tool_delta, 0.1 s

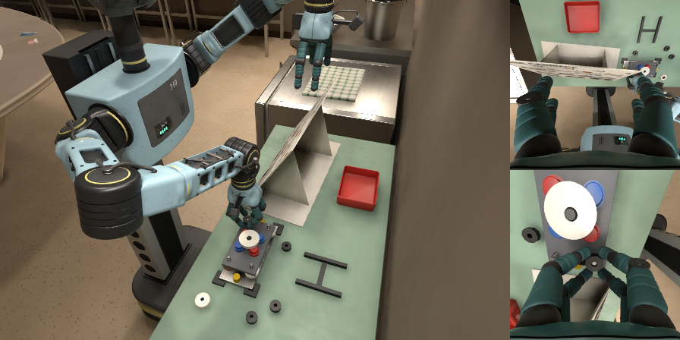R -52 668 555, 0 100 0, -97 0 25, 8, tips 19 -12 131, 19 12 131, -19 12 131, -19 -12 131. L 121 328 704, 0 100 0, -37 0 -93, 112, tips 19 66 131, 19 -66 131, -19 -66 131, -19 66 131. Base. Camera 729, -3 67 75, 100 5 0

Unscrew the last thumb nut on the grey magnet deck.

R500499499500500584501t500500500i500501500m500500500r500500500 L500500500500500500500 B500500500
